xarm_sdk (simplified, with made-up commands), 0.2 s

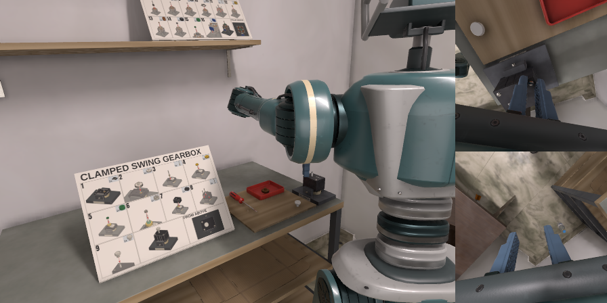R 390 -228 180, -1 0 -100, -2 100 0, 40. L 485 104 97, 1 0 -100, 100 -2 1, 13. Base. Camera -549 346 530, 95 6 -30, 5 -100 -6
right.set_servo_cartesian([390.1, -228.2, 179.6, 179.8, -0.4, -179.1])
right.set_gripper_position(306)
left.set_servo_cartesian([484.8, 104.4, 97.5, 179.5, -0.1, 89.0])
left.set_gripper_position(101)
base.move(0.0, 0.0, 0.0)

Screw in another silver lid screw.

right.set_servo_cartesian([390.0, -228.2, 179.5, 179.8, -0.3, -179.1])
left.set_servo_cartesian([484.8, 104.5, 97.4, 179.5, 0.4, 106.5])
base.move(-0.2, 0.1, 0.0)
